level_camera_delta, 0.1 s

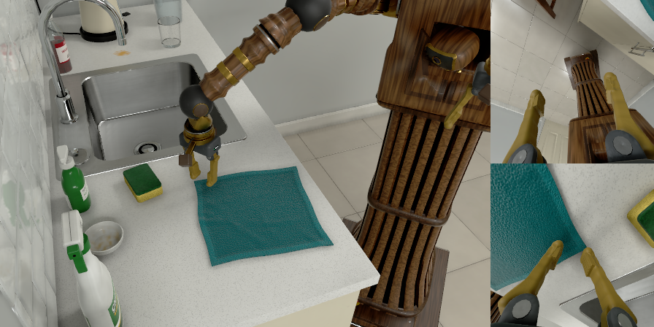R -103 732 803, 1 100 0, -84 0 54, 32. L 446 510 692, 0 100 0, -91 0 42, 100. Camera 1677, 0 65 76, 100 0 0

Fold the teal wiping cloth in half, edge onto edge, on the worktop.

R500505498 L500500500
